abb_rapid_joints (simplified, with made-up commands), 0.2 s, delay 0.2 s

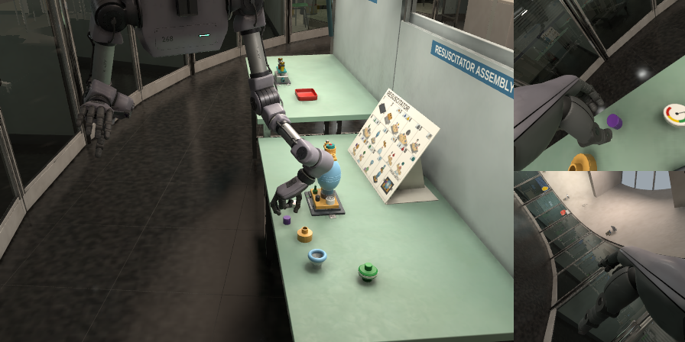R joints -20 14 135 -23 -35 16, 450 -343 472, 69 -31 -65, 71 12 69, 96, tips 15 -12 123, 26 105 124, 5 106 125, -16 106 122, -40 102 103. L joints 5 7 71 41 -92 -116, 333 237 60, -1 0 -100, 35 94 0, 45, tips 15 -17 124, 23 -77 125, 5 -76 125, -11 -40 66, -27 -38 59. Torso joints 645. Base. Camera 1561 -400 916, -82 35 -45, 40 91 -2
T_ROB_R: MoveAbsJ [-20.2,13.6,134.6,-22.8,-35.5,15.7], v10, fine, tool0;
T_ROB_R: g_MoveTo 96.0;
T_ROB_R: Set_thumb [15.0,-12.1,123.1];
T_ROB_R: Set_index [25.9,105.4,124.4];
T_ROB_R: Set_middle [5.0,106.3,125.3];
T_ROB_R: Set_ring [-16.1,106.2,121.7];
T_ROB_R: Set_little [-39.7,102.0,103.2];
T_ROB_L: MoveAbsJ [5.3,6.7,71.0,40.7,-92.4,-115.8], v10, fine, tool0;
T_ROB_L: g_MoveTo 44.6;
T_ROB_L: Set_thumb [14.8,-17.0,124.3];
T_ROB_L: Set_index [23.2,-76.8,124.9];
T_ROB_L: Set_middle [5.0,-76.3,125.1];
T_ROB_L: Set_ring [-11.3,-40.0,66.1];
T_ROB_L: Set_little [-27.1,-37.9,59.3];
Set_torso [644.6];
Set_base [0.0,0.0,0.0];

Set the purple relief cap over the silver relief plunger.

T_ROB_R: MoveAbsJ [-20.2,13.7,134.6,-22.8,-35.5,15.8], v10, fine, tool0;
T_ROB_R: Set_thumb [15.0,-12.0,123.1];
T_ROB_L: MoveAbsJ [5.9,6.5,68.6,40.4,-90.4,-116.8], v50, fine, tool0;
T_ROB_L: g_MoveTo 45.1;
T_ROB_L: Set_thumb [14.9,-17.0,124.3];
T_ROB_L: Set_index [22.8,-76.9,124.8];
T_ROB_L: Set_ring [-11.3,-40.0,66.2];
T_ROB_L: Set_little [-27.2,-37.9,59.3];
